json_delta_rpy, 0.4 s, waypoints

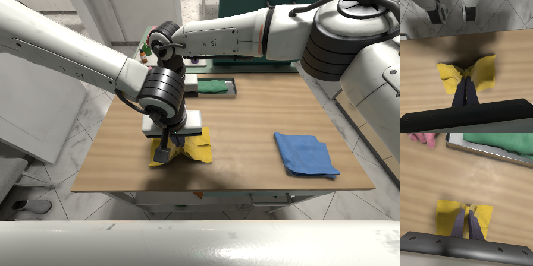R 489 70 902, 0 0 -100, 7 -100 0, 13. L 388 63 904, 24 2 -97, -7 100 0, 4. Base. Head 0 55. Camera 142 0 1311, 57 0 -82, 0 -100 0

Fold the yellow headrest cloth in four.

{"right": {"position": {"x": -1.2, "y": -5.5, "z": 31.4}, "rotation": {"roll": -0.7, "pitch": 0.0, "yaw": 0.0}, "grip": 0.05}, "left": {"position": {"x": -1.6, "y": -5.3, "z": 31.0}, "rotation": {"roll": -2.1, "pitch": 0.0, "yaw": -0.5}, "grip": 0.00}, "base": {"forward": -0.1, "left": 0.0, "turn_left": 0.0}}
